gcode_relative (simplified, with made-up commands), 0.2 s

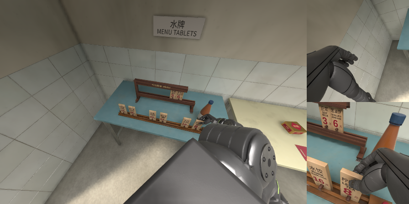R 208 -538 114, 44 33 -84, 60 -80 0, 6, tips 13 29 105, 18 48 105, 3 48 105, -11 47 103, -23 44 92. L 433 249 591, 0 0 -100, -100 0 0, 81, tips 13 10 103, 18 -89 104, 3 -90 105, -11 -90 102, -24 -88 86. Base. Head -39 47. Camera 113 -50 718, 53 -43 -73, -62 -78 0

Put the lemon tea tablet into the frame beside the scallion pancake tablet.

T1 G91 G1 X0.9 Y-0.6 Z29.9 A0.0 B0.0 C0.0 S0.0
